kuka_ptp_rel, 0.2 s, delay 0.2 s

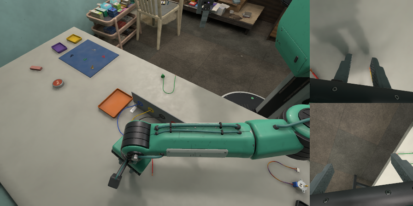R joints 107 31 -86 100 -73 99 -109, 548 -96 225, 0 0 -100, 0 100 0, 110. L joints 90 36 -98 37 91 -69 -121, 835 500 27, 27 8 -96, 81 -56 18, 36. Torso joints 506. Camera 728 624 589, 3 -56 -82, -100 -3 -1

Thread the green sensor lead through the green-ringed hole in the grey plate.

L: PTP_REL {A1 1.98, A2 0.89, A3 0.27, A4 3.47, A5 -0.71, A6 -2.90, A7 7.18}
